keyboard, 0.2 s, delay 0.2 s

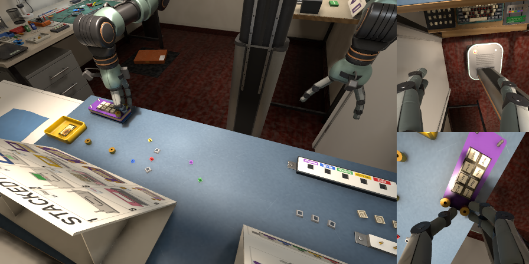R -258 423 505, 0 100 0, -9 0 100, 20, tips 0 -19 146, 12 19 146, -12 18 146. L 389 409 466, 0 100 1, -87 -1 49, 126, tips 0 75 145, 12 -74 147, -12 -74 147. Base. Camera 471, -2 75 67, 100 3 0

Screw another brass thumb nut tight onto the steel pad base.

R> d1 r4 s1 q19
